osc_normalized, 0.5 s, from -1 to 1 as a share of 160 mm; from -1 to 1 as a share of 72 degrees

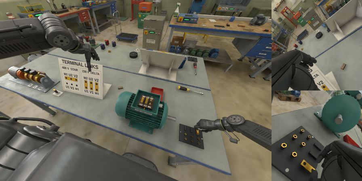R 446 -318 35, 0 0 -100, 0 100 0, 9, tips 14 24 90, 15 55 92, 6 37 62, -8 34 55, -18 32 50. L 443 369 404, 0 0 -100, -98 -21 0, 81, tips 13 10 103, 18 -89 104, 3 -90 105, -11 -90 102, -24 -88 86. Base. Camera 126 25 678, 61 21 -77, 33 -94 0

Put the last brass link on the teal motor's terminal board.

[-0.030, 0.023, -0.104, -0.007, -0.001, -0.007, 0.75, 0.000, 0.000, 0.000, 0.000, 0.000, 0.000, 0.000, 0.000, 0.000, 0.000, 0.000, 0.000, 0.000, 0.000, 0.000, 0.000, 0.000, 0.000, 0.000, 0.000, 0.000, -1.00, 0.000, 0.000, 0.000, 0.000, 0.000, 0.000, 0.000, 0.000, 0.000, 0.000, 0.000, 0.000, 0.000, 0.000, 0.000, 0.000, 0.000, 0.000]
